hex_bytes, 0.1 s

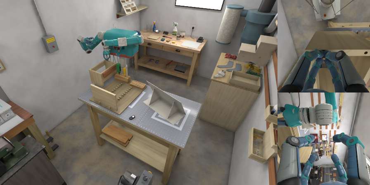R -555 740 1861, 86 1 -51, -36 -69 -62, 55, tips 0 -35 123, 34 0 123, 0 34 123, -34 0 123. L -405 953 1835, -1 100 0, 97 1 24, 2, tips 0 7 123, 7 0 123, 0 -7 123, -8 0 123. Base. Camera 2123, 0 63 77, 100 0 0

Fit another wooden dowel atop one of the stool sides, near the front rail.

8008008008008008008F3800800800800800800800800800800800800800800811800800800FFF800800800800800800800800800800800800800800800
